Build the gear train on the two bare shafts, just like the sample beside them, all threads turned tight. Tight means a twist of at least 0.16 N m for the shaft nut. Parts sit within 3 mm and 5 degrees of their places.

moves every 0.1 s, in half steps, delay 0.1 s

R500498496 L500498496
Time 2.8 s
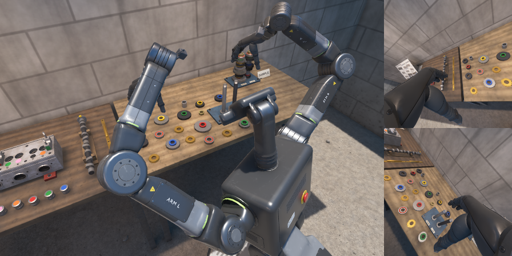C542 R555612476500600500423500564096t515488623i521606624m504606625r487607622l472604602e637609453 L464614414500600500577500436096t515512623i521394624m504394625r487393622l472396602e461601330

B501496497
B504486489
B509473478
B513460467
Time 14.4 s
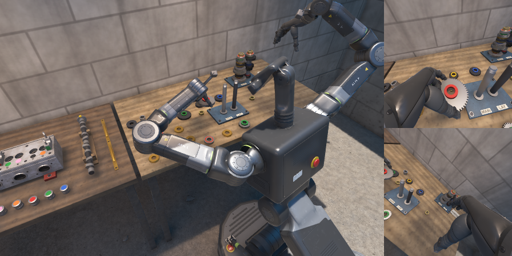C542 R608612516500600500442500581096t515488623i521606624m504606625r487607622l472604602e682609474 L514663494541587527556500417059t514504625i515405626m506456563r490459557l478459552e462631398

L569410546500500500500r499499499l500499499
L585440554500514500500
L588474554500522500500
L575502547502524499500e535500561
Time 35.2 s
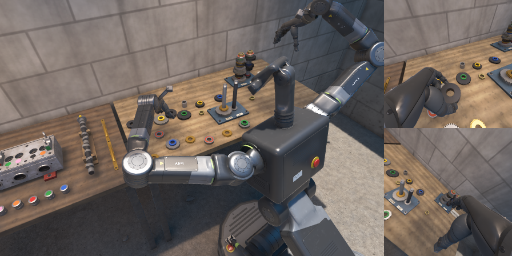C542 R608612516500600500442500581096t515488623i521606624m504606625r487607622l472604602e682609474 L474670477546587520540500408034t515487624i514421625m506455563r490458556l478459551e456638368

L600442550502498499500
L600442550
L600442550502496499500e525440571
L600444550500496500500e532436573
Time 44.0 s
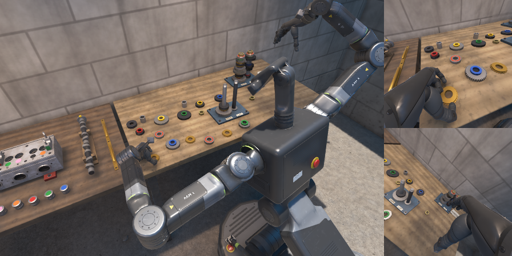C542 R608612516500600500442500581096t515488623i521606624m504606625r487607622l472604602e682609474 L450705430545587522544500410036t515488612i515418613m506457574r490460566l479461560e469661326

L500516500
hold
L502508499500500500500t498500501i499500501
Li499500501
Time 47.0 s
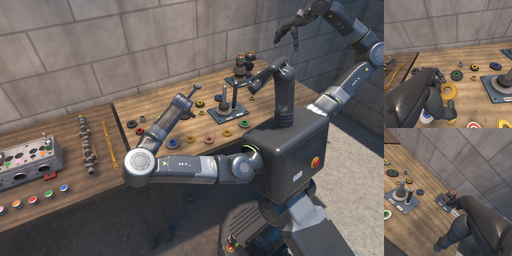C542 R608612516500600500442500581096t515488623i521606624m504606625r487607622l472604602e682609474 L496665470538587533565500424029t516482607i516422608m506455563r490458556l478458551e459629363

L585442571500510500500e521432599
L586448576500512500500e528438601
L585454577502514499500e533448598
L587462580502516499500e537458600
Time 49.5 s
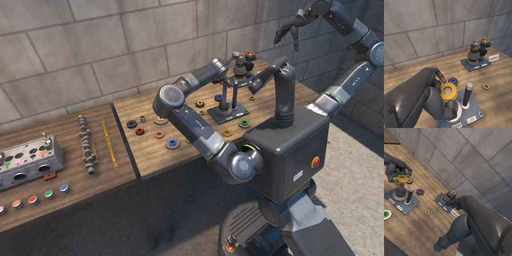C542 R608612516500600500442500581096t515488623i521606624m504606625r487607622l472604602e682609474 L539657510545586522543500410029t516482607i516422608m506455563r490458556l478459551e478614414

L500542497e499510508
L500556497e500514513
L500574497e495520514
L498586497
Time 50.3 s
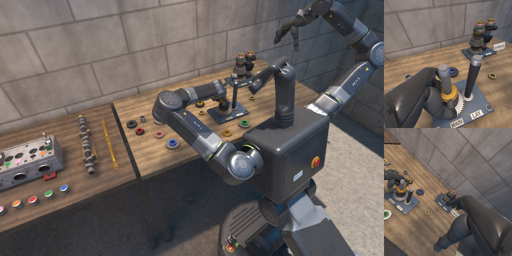C542 R608612516500600500442500581096t515488623i521606624m504606625r487607622l472604602e682609474 L539686510545586522543500410029t517482607i516422608m506455563r490458556l478459551e476626420

L500530497e501514512
hold
L500498497
hold
hold
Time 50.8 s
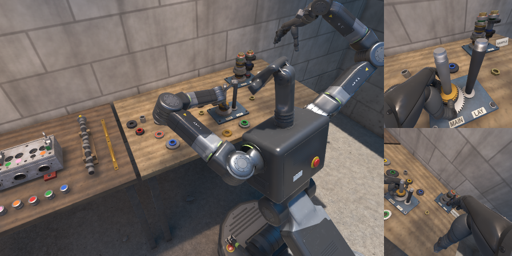C542 R608612516500600500442500581096t515488623i521606624m504606625r487607622l472604602e682609474 L540690509545586522544500410029t517482607i516422608m506455563r490458556l478459551e476627421

L499498498t500494500i500506500r500499499
Lt501499507i499500509m500500502r500499500
Lt501509515i498483515m500501505r500501502l500500501
Lt500523515i498478514m500501509r500501504l501502502
Lt496527509i500473507m500501509r500501505l500501504
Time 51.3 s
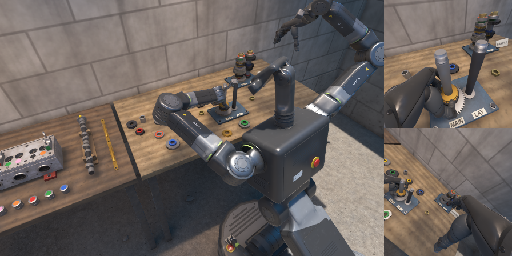C542 R608612516500600500442500581096t515488623i521606624m504606625r487607622l472604602e682609474 L539689509545586523544501410038t517487619i514413621m506456566r490458557l478459552e476627421

Lt498520501m500500506r500501504l501502506
Lm500500503r500503504l500501505
Lr500502504l500501504
L499496496r500500502l500500502
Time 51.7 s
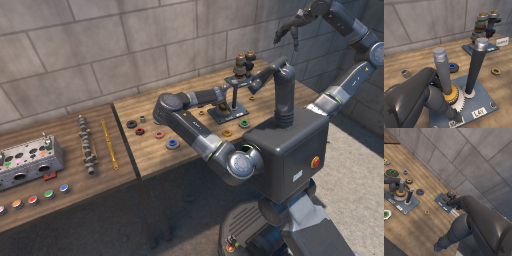C542 R608612516500600500442500581096t515488623i521606624m504606625r487607622l472604602e682609474 L539690510545587522544500410070t515511623i515395624m506457574r490461563l479461558e476628421

L483490490t500499500i500501500r500499502
L456478481
L424468472500496500500i500499500
L403470467500492500500e463488427
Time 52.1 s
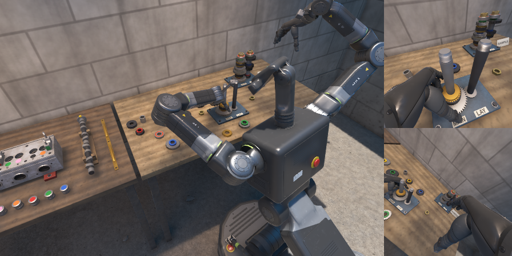C542 R608612516500600500442500581096t515488623i521606624m504606625r487607622l472604602e682609474 L534688508545587522544500410068t515511623i515400625m506457574r490460565l478461559e471627415

L391482471500490500500e463496427
R500498497 L386494478500488500500e468508437
L384500484500486500500e470516443
L382508486500484500500e475518449
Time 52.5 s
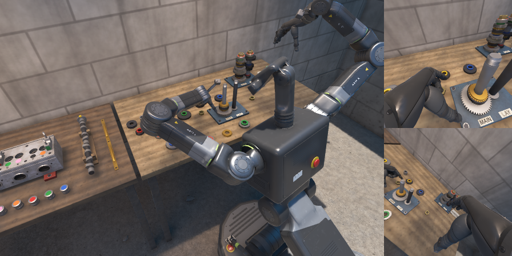C542 R608612516500600500442500581096t515488623i521606624m504606625r487607622l472604602e682609474 L513685504543586525550500413069t515510623i515397625m506457574r490460566l478461559e464627402

L382506488500482500500e478518454
L385508486500482500500e482518459
L383508487500482500500e483518460
L383508487500484500500e485518464
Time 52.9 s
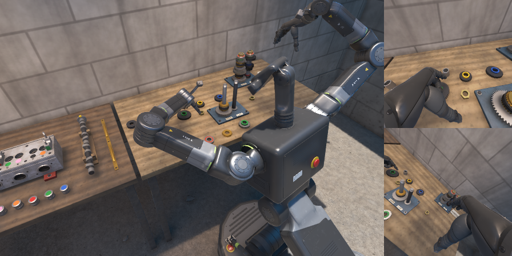C542 R608612516500600500442500581096t515488623i521606624m504606625r487607622l472604602e682609474 L491687502540586530560500420069t515510623i515397625m506457574r490460566l478461559e460631393

L383506487500484500500e487518470
L385508486500484500500e489520476
L384510489501482502500
L386516488501482502500
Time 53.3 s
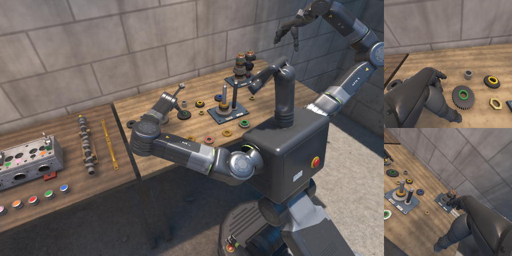C542 R608612516500600500442500581096t515488623i521606624m504606625r487607622l472604602e682609474 L468689501537586534568500427069t515510623i515397625m506457574r490460566l478461559e458634388

L403528490500486500500
L428542491500490500500
L461542494
L485524496501496502500
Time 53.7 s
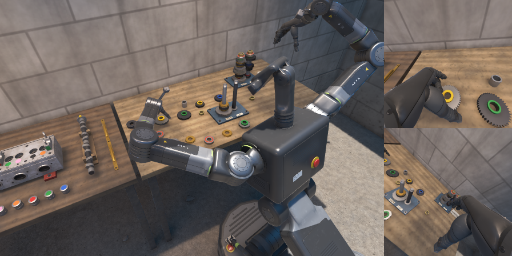C542 R608612516500600500442500581096t515488623i521606624m504606625r487607622l472604602e682609474 L451695500534586537574500433069t515510623i515397625m506457574r490460566l478461559e456640387

hold
hold
hold
hold
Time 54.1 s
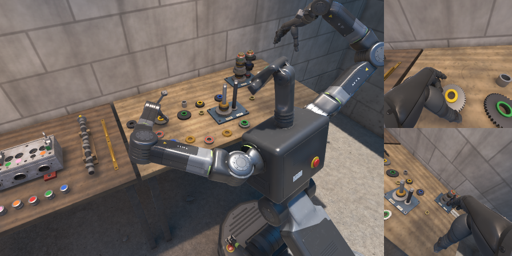C542 R608612516500600500442500581096t515488623i521606624m504606625r487607622l472604602e682609474 L450697499533586538575500434069t515510623i515397625m506457574r490460566l478461559e456640387

hold
hold
L503496500
hold
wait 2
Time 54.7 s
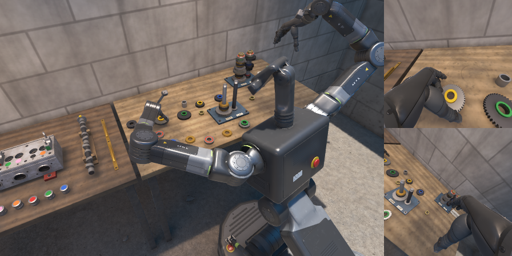C542 R608612516500600500442500581096t515488623i521606624m504606625r487607622l472604602e682609474 L450697500533586538575500434069t515510623i515397625m506457574r490460566l478461559e456640387

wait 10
L499514496t500496501i500503501e501498504
L499528496t500491502i500505501
L501534494t500496501i500502500
L500526497t500496501i500502500
L500516497t500502500i500499500
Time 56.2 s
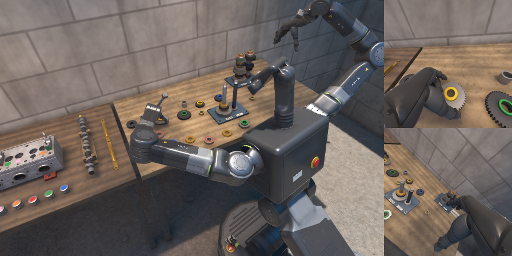C542 R608612516500600500442500581096t515488623i521606624m504606625r487607622l472604602e682609474 L450702499533586538575500433061t515505625i515401625m506457574r490460566l478461559e456642388

hold
L502498499
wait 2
Lt500496500i500504500
hold
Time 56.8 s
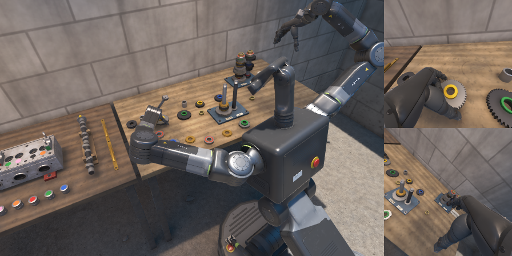C542 R608612516500600500442500581096t515488623i521606624m504606625r487607622l472604602e682609474 L450704499533586538575500434063t515506625i515401626m506457574r490460566l478461559e456642388

Li500504500
Lt500497500i500504500
Lt500496500
Li500504500
Lt499496500i500499500
Lt499495500i500504500
Lt500482501i501517501m500500498r500500498l501500498
Lt501470499i502530498m500500497r500500497
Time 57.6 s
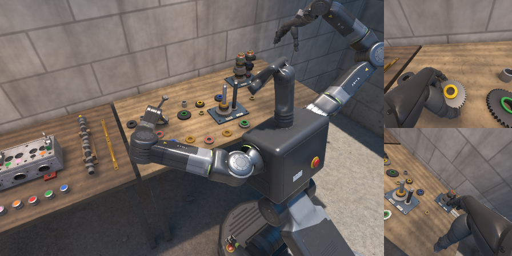C542 R608612516500600500442500581096t515488623i521606624m504606625r487607622l472604602e682609474 L450704499533586538575500434052t516499625i515408626m506457574r490460565l479461559e456642388

L500496497t501465498i502534497m500500497l501500497
L500488497t501465496i502534496m500500497r500500497
L507468500500500500500t501464496m500500497r500500497l501500498
L518438501500502500500m500500497r500500497l500500498
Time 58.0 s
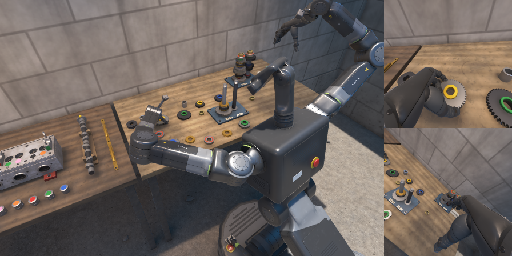C542 R608612516500600500442500581096t515488623i521606624m504606625r487607622l472604602e682609474 L450703499533587537575500434050t514498625i515410626m506457570r490460561l479461556e456642388

L541412505501506502500m500500497r500500497l500500498
L564406505500508500500e510454497
L584410510500510500500t504465497m500500497r500499498l500499498e515452506
L594418510500512500500e517452512
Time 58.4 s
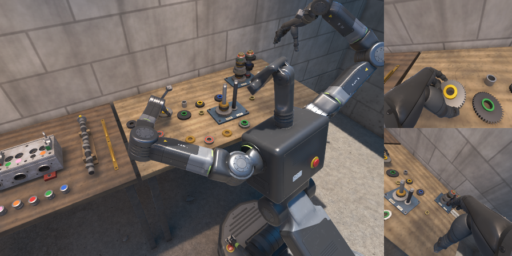C542 R608612516500600500442500581096t515488623i521606624m504606625r487607622l472604602e682609474 L461687500535587536572500430050t514498625i515410626m506457566r491460559l479461553e458634387

L600426510500512500500
L600428510500512500500m500499498r499499498l500499499
L600428510500510500500
L599428509500510500500e524456522
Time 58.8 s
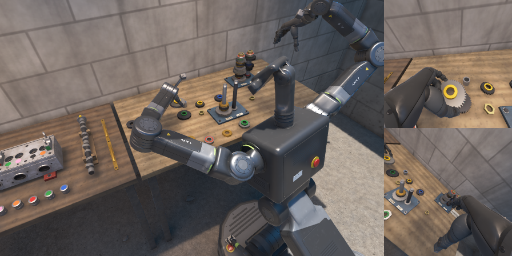C542 R608612516500600500442500581096t515488623i521606624m504606625r487607622l472604602e682609474 L480674502537587533566500425050t515498625i515410626m506456564r490459557l478459552e461626390

L599428509500508500500m500499499r500498499l500499499e529452526
L600428510500506500500e533452531
L598430512502506499500e534456532
L600430510502506499500e538454534
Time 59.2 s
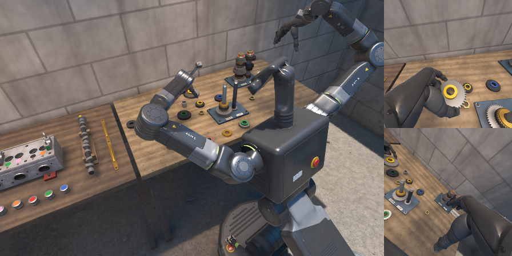C542 R608612516500600500442500581096t515488623i521606624m504606625r487607622l472604602e682609474 L499660504538587531563500422051t515498625i515410626m506455563r490457556l478458551e468617395

L602434509499508498500e541456535
L603438511500510500500e543458538
L607452513500516500500e542470543
L611466515502522499500e537480547
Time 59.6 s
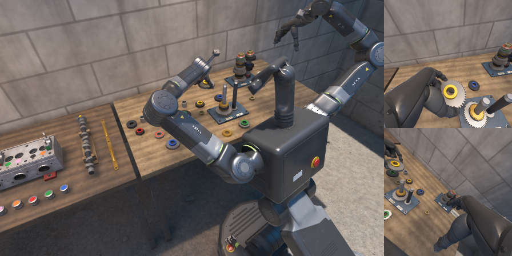C542 R608612516500600500442500581096t515488623i521606624m504606625r487607622l472604602e682609474 L519650506540587528557500418051t515498625i515410626m506455563r490457556l478458551e476609402

L604486515502526499500e530494547
L584504512502524499500e524500542
L555514507500518500500
L526506501
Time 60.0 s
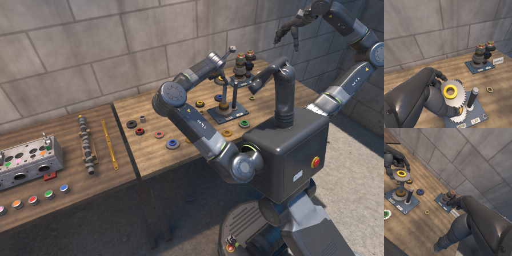C542 R608612516500600500442500581096t515488623i521606624m504606625r487607622l472604602e682609474 L537650509544587522544500410051t515498625i515410626m506455563r490457556l478458551e481608410

hold
L499494496502500499500
hold
L500498497
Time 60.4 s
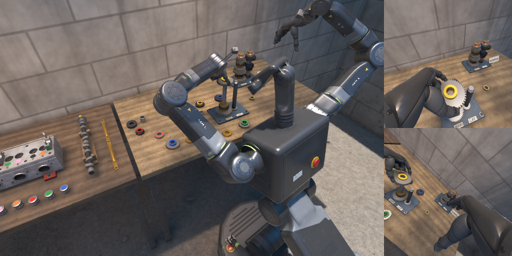C542 R608612516500600500442500581096t515488623i521606624m504606625r487607622l472604602e682609474 L538650509545587522543500410051t515498625i515410626m506455563r490457556l478458551e481608411

L499508498
L500520500t504465496
L499528498
L500536497
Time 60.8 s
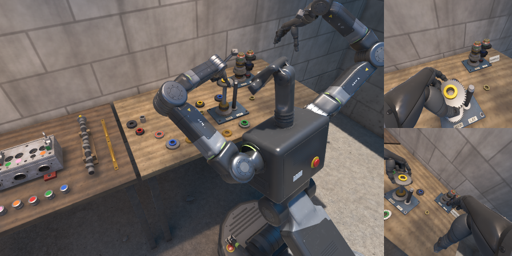C542 R608612516500600500442500581096t515488623i521606624m504606625r487607622l472604602e682609474 L538654509545587522543500410051t516498625i515410626m506455563r490457556l478458551e481610411

L499558496
L498580497e492522516
L499598498e494526522
L500602497e496532528
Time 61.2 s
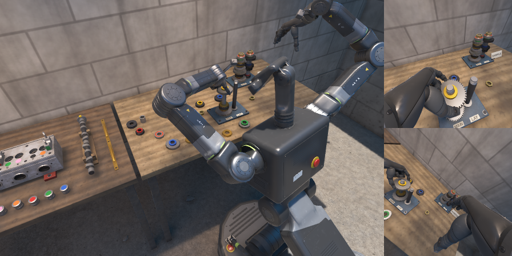C542 R608612516500600500442500581096t515488623i521606624m504606625r487607622l472604602e682609474 L538669509545587522543500410051t516498625i515410626m506455563r490457556l478458551e479613414

L500592497e493536528
L500572497e494536525
L499538496e497518512
Le499508506
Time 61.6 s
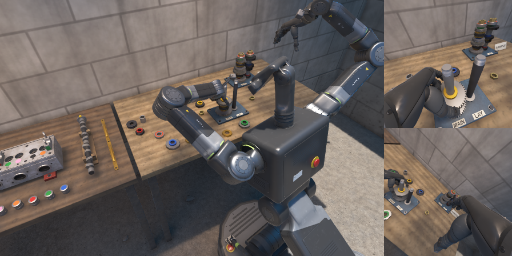C542 R608612516500600500442500581096t515488623i521606624m504606625r487607622l472604602e682609474 L538684509545587522543500410051t516498625i515410626m506455563r490457556l478458551e478620418

hold
hold
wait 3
L498494497
hold
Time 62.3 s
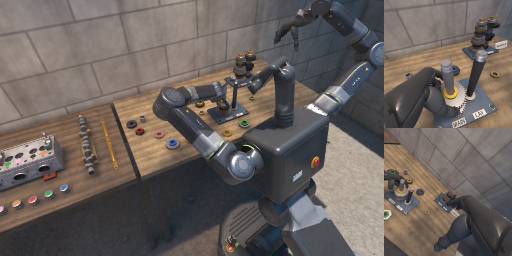C542 R608612516500600500442500581096t515488623i521606624m504606625r487607622l472604602e682609474 L538684509545587522543500410051t516498625i515410626m506455563r490457556l478458551e478620418

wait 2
L499498496t501482500i501517500
L499496496t499500500i500501500
Lt500501500i500499500
Lt500501500i500499500
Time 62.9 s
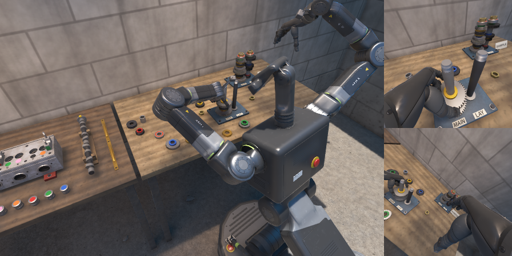C542 R608612516500600500442500581096t515488623i521606624m504606625r487607622l472604602e682609474 L538684509545587522543500410054t516500624i515408625m506455563r490457556l478458551e478620418

Lt501501500i500499500
Lt501502500i500498500
Lt500507500i500493500m500501504r500501504l501502502
Lt499506500i500492500m500502507l501502503
Li500496500m500502507r500502507l501502506
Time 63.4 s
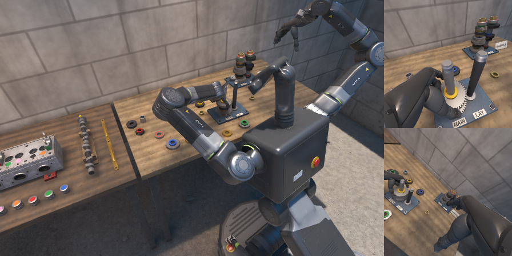C542 R608612516500600500442500581096t515488623i521606624m504606625r487607622l472604602e682609474 L538684509545587522543500410064t516507625i515400625m506456566r490458559l479460553e478620418

Lm500500506
L484492489m500500505r500499503l500501503
L459480475r500500502l500500502
L432472456r500500502l500500502
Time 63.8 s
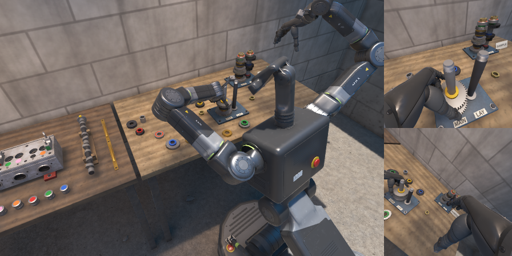C542 R608612516500600500442500581096t515488623i521606624m504606625r487607622l472604602e682609474 L535683508545587522543500410064t516507624i515400625m506457573r490458564l479461558e476619415

L416474438e456494411
L411486427r500501501e453502400
L410498422r500501501e455512396
L413510420e457526395
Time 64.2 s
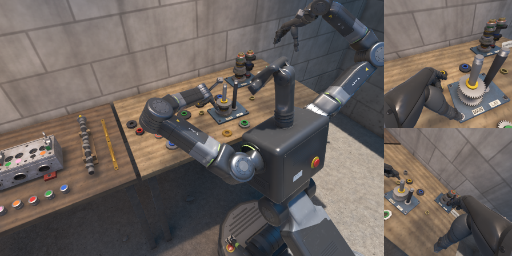C542 R608612516500600500442500581096t515488623i521606624m504606625r487607622l472604602e682609474 L518680495545586522543500410064t516507624i515400625m506457574r490460566l479461559e466620397

L415516419e461536394
L416516418e469538391
L416516418e476542391
L416516418e483548390
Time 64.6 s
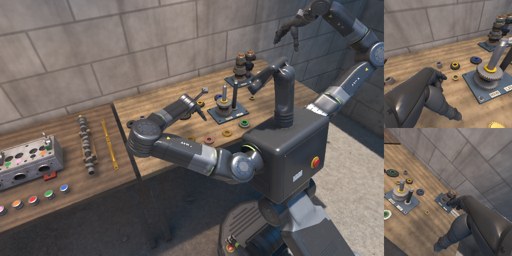C542 R608612516500600500442500581096t515488623i521606624m504606625r487607622l472604602e682609474 L501683480545586522543500410064t516507624i515400625m506457574r490460566l479461559e459627376

L416516418e487566392
L415516419e494576395
L415516419e504572398
L416520420e512564406
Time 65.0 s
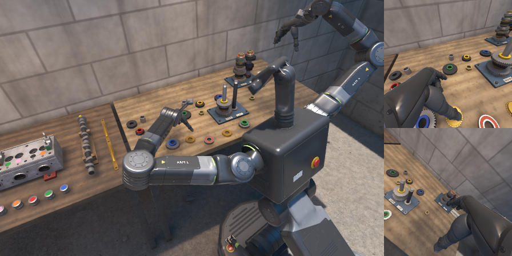C542 R608612516500600500442500581096t515488623i521606624m504606625r487607622l472604602e682609474 L484687465545586522544500410064t516507624i515400625m506457574r490460566l479461559e458640355

L418524419e520558413
L431536431
L450548450
L473544473
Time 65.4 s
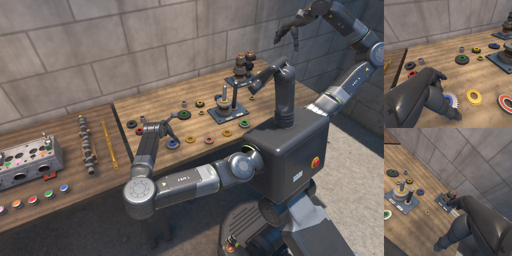C542 R608612516500600500442500581096t515488623i521606624m504606625r487607622l472604602e682609474 L471694452545586522543500410064t516507624i515400625m506457574r490460566l479461559e461650341

L487526490
hold
hold
hold
hold
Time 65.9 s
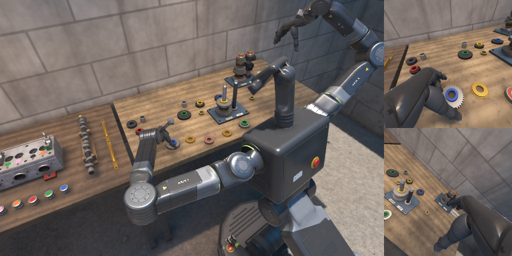C542 R608612516500600500442500581096t515488623i521606624m504606625r487607622l472604602e682609474 L469697451545587522543500410064t516507624i515400625m506457574r490460566l479461559e461652340

hold
L503498500
L504498502
hold
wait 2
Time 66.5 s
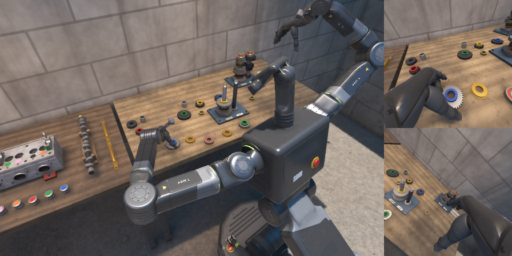C542 R608612516500600500442500581096t515488623i521606624m504606625r487607622l472604602e682609474 L469697451545587522543500410064t516507624i515400625m506457574r490460566l479461559e461651340

L502512499t499497500i500501500
L503526500t499495500i500503500
L503534500i500503500
L502528499t500496500i500504500
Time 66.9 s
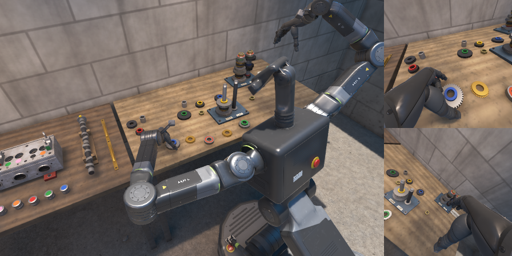C542 R608612516500600500442500581096t515488623i521606624m504606625r487607622l472604602e682609474 L470701452545587522543500410058t515503625i515403626m506457574r490460566l479461559e461652341

L499516498
Lt500488501i500511501m500500498r500500498l500500499
L500498500t500499500i500501500m500500501r499500500l500500501
Lt500492500i500507500m500500499r500500499l500500499
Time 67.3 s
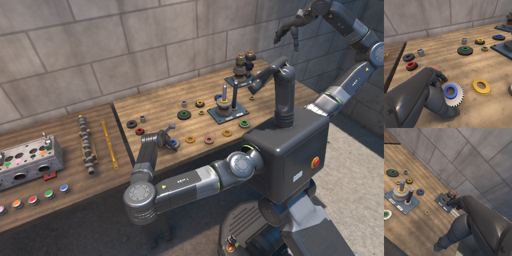C542 R608612516500600500442500581096t515488623i521606624m504606625r487607622l472604602e682609474 L469704451545587522543500410047t515496625i515411626m506457573r490460565l478461559e461652341

Lt500505499i500495499m500500501r500500501l501500501
Lt500498499i500501499
Lt499498499i500502499
L502498499i500504500
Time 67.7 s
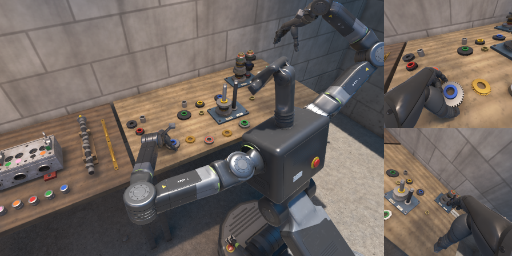C542 R608612516500600500442500581096t515488623i521606624m504606625r487607622l472604602e682609474 L469704452545587522543500410046t515495624i515411625m506457574r490460566l479461560e461652341

Lt500495500i500506500
Lt500499500i500506500
Lt500495500i500504500
Lt501484500i501514500m500500498r500500498l500500498
Lt501473498i502524498m500500497r500500497
L502494499t502470496i503528496m500500497r500500497l501500497
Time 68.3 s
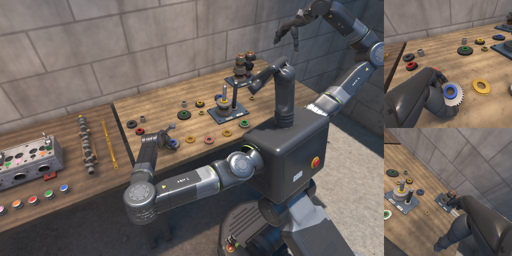C542 R608612516500600500442500581096t515488623i521606624m504606625r487607622l472604602e682609474 L469704451545587522543500410042t515492624i515415625m506457573r490460565l479461559e461652341

L500488500t502470496i503528496m500500497r500500497
L505468506500496500500m500500497r500500497l501499497
L514438515500492500500m500500497r500500497
L527414530500482500500m500500497r500500497l500500498
